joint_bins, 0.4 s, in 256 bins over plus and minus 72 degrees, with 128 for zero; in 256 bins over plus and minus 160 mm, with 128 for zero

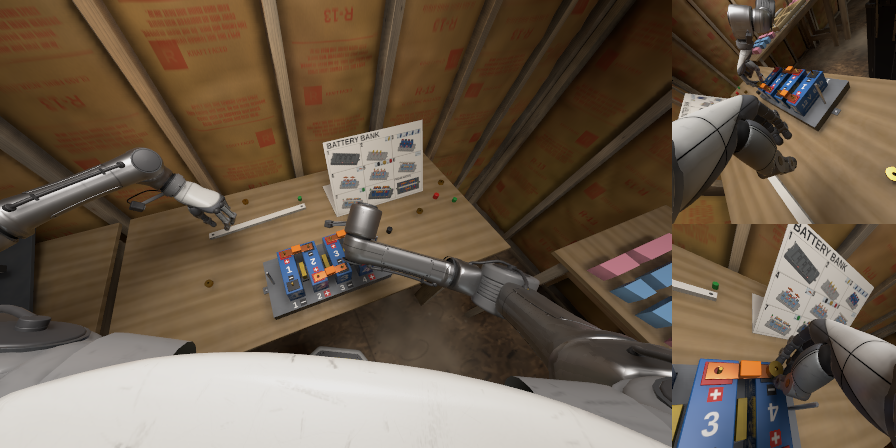R joints 36 23 -68 110 5 -92 83, 549 -20 126, -1 1 -100, 100 -7 -1, 9, tips 16 36 133, 25 67 135, 6 56 132, -11 47 60. L joints 21 77 -32 109 110 -65 -67, 485 400 194, 0 0 -100, -3 100 0, 28, tips 15 -28 135, 26 -73 135, 6 -72 135, -11 -43 71. Torso joints 924. Base. Head 5 55. Camera 126 6 762, 57 5 -82, 9 -100 0

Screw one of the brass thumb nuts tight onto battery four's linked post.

126 117 133 120 122 110 145 0 128 121 130 129 135 129 127 124 126 128 128 128 128 128 128 128 128 128 128 71 128 128 128 128 128 128 128 128 128 128 128 128 128 128 128 128 128 128
